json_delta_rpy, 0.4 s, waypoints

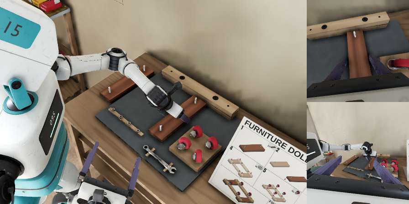R 353 -68 255, 15 99 -7, 94 -16 -29, 128. L 565 296 44, 37 40 -84, 73 -68 0, 89. Base. Camera 485 -612 1076, -2 69 -73, 100 4 1

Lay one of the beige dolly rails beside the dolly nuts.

{"right": {"position": {"x": 0.0, "y": 0.0, "z": 0.1}}, "left": {"position": {"x": 5.9, "y": 20.5, "z": 29.6}, "rotation": {"roll": 0.5, "pitch": -0.7, "yaw": -8.8}, "grip": 0.67}}
